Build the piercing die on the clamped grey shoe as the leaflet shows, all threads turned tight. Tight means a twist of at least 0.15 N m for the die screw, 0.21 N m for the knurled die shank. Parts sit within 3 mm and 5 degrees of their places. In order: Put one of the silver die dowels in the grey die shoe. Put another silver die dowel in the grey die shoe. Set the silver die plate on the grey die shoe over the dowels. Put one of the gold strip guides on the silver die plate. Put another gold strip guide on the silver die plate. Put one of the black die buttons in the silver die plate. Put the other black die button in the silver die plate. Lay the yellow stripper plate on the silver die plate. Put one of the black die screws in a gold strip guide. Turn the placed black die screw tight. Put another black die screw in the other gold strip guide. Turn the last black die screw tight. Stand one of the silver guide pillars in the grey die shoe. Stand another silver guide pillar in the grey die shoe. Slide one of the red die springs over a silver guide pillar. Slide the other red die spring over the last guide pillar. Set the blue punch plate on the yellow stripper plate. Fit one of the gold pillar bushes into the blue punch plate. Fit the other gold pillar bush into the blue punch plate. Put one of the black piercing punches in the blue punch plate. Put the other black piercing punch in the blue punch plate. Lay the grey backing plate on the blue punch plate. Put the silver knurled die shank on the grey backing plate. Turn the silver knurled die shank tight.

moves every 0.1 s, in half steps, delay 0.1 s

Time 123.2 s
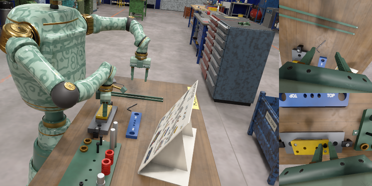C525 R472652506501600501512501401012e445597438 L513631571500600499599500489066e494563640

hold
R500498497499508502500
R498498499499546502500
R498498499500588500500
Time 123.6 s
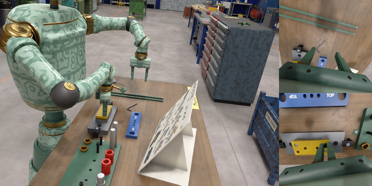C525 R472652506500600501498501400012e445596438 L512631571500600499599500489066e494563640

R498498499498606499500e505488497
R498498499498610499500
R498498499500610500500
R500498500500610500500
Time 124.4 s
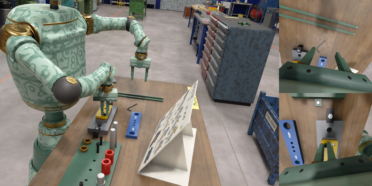C525 R472652506500600501400500496012e447591437 L512631571500600499599500489066e494563640

R500498500498610499500
R500498500498610499500
R503498500500610500500e503490500
R503498500500610500500
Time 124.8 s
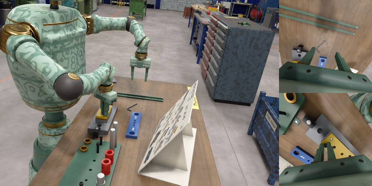C525 R472652506500600501437499578012e449588437 L512630571500600499599500489066e494563640

R503498500500610497500
R503498500500610497500
R503498500498612499500e504490498
R503498500500612500500
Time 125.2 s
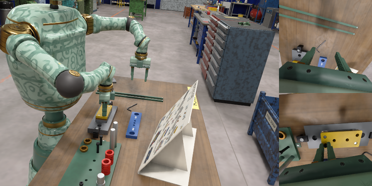C525 R472652506500600501513499599012e450585437 L512631571500600499599500489066e494563640

R503498500500612497500
R503500500500604497500
R501500498501564498500
R501500498500524500500
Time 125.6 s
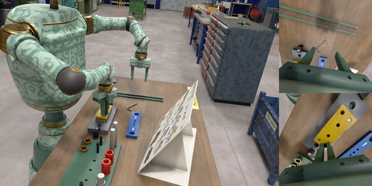C525 R472652506501600501573499568010e451582437 L512630571500600499599500489066e494563640

hold
hold
R501500498498454499512e494512498
R501500498500408500500
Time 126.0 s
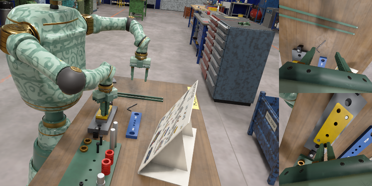C525 R472652506501600501566499575022e451583437 L512630571500600499599500489066e494563640

R500500500500388500500
R500500500500388500500
R500500500500390500500
R498500499500390500500
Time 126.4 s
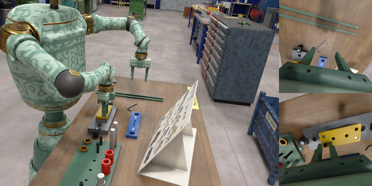C525 R472652506501600501490499600022e450585437 L512631571500600499599500489066e494563640

R498498499500388500500e493516499
R499498502500388500500
R499500502500390500500
R500500500500390500500
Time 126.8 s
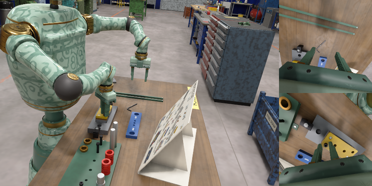C525 R472652506501600501420500561022e448588437 L512631571500600499599500489066e494563640

R498500499500390500500
R498500499500390500500e494516501
R497500500500390500500
R499500502500390500500
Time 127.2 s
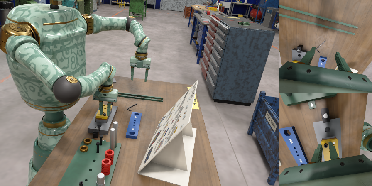C525 R472652506500600501400500493022e447590437 L512631571500600499599500489066e494563640

R500498500500390500500
R500500500498390499500
R498500499500388500500e492518504
R499500502500390500500
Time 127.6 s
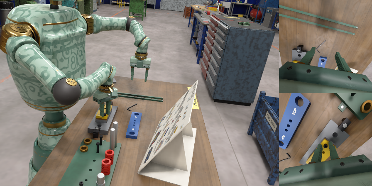C525 R472652506500600501445501416022e446594438 L512631571500600499599500489066e494563640

R500500500500390500500
R500500500500398500500
R498498499500434500500
hold
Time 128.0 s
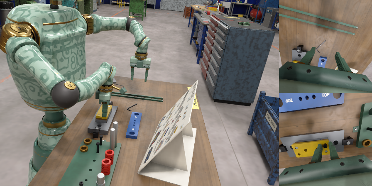C525 R472652506500600500510500401022e445596438 L512631571500600499599500489066e494563640

R500500500500496500500
R499500502500500500478
hold
hold
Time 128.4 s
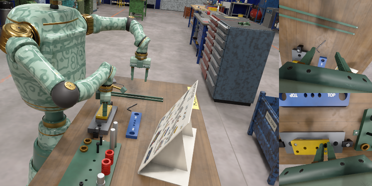C525 R472652506500600500512500401011e445596438 L513631571500600499599500489066e494563640

hold
R500498497500508500500
R500498497500546500500
R500498497500586500500e502494497
R498498499498608499500
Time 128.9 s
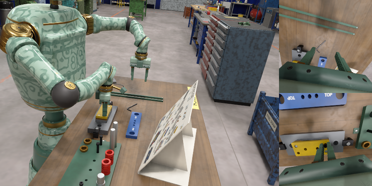C525 R472652506500600501490501401011e446595438 L512631571500600499599500489066e494563640

R498498499498612499500
R500498500500612500500
R500498500500610500500e504490498
R500498500500610500500
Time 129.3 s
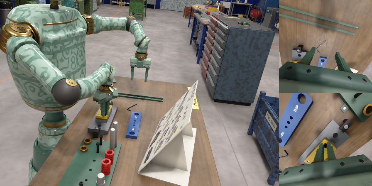C525 R472652506500600501420501440011e447592437 L512630571500600499599500489066e494563640

R500498500500610500500
R500498500498610499500e504488498
R500498500498610499500
R501498498500610500500
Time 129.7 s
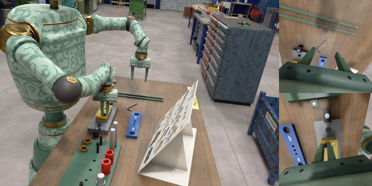C525 R472652506500600501401500517011e448590437 L512630571500600499599500489066e494563640

R501498498500610500500
R501498498498612499500e504490498
R503498500498612499500
R503498500500610497500
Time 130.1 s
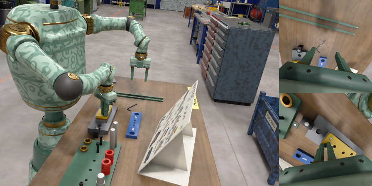C525 R472652506500600501445499584011e449587437 L512631571500600499599500489066e494563640

R503498500500610497500
R503500500500610500500e503490500
R501500498500610500500
R501500498500610497500
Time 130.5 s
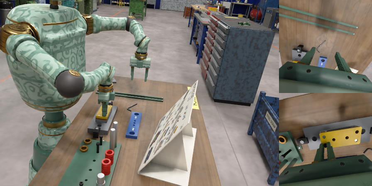C525 R472652506500600501523499597010e450584437 L512630571500600499599500489066e494563640

R501500498500602497500e504492501
R501500498500566500500
hold
hold
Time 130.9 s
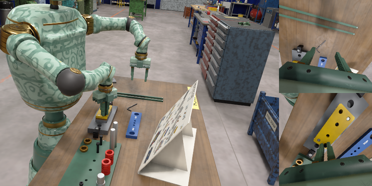C525 R472652506500600501574499567010e451583437 L512631571500600499599500489066e494563640

R501500498498500499500
hold
hold
R501500498500454500512
R501500498500408500500
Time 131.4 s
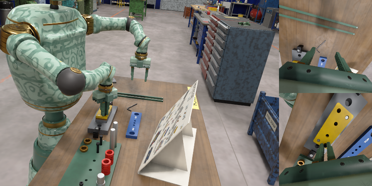C525 R472652506501600501572499569010e451583437 L512631571500600499599500489066e494563640

R501500498500388500500
R500500500500388500500
R500500500500390500500e493516499
R497500500500390500500
